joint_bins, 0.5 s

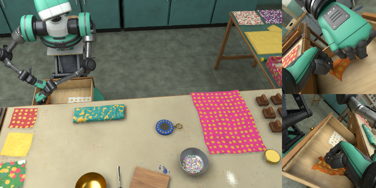R joints 22 52 -31 120 79 -73 -50, 365 -132 789, 0 1 -100, 0 100 1, 0, tips 15 41 124, 23 49 125, 4 50 125, -13 47 121, -27 49 109. L joints 51 -1 -49 72 57 -75 -45, 478 -139 788, 0 0 -100, 3 100 0, 0, tips 18 -43 123, 23 -54 126, 4 -46 123, -13 -47 121, -28 -50 110. Torso joints 225. Base. Camera 1759 421 2270, -66 8 -75, 10 99 1

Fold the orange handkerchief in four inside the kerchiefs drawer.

126 135 134 132 136 126 127 0 128 128 128 128 128 128 128 128 128 128 128 128 128 128 128 131 124 128 129 125 126 136 0 128 128 128 128 128 128 128 128 128 128 128 128 128 128 128 128 128 128 128
